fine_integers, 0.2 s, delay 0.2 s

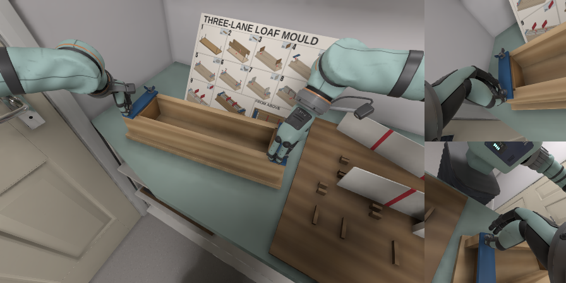R 421 -158 118, 0 1 -100, -60 80 1, 17, tips 12 24 105, 20 54 106, 5 54 105. L 583 245 116, -1 0 -100, -99 -16 1, 10, tips 15 -26 105, 20 -53 105, 5 -44 105. Base. Head 0 40. Camera 164 0 468, 65 0 -76, 0 -100 0
42090,-15773,11819,-9844,29833,84,1712,1227,2443,10466,1969,5415,10583,518,5416,10528,58329,24488,11563,23872,-20355,-119,1004,1509,-2580,10467,1990,-5329,10550,510,-4360,10479,0,0,0,0,6991

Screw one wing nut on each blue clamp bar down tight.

42083,-15761,11830,-9846,29830,88,1697,1216,2467,10462,1970,5432,10587,516,5425,10527,58556,24496,11598,16232,-26838,-93,0,1393,-4426,9868,1896,-4195,10244,511,-3854,10124,-1,1,-3,-15,6986
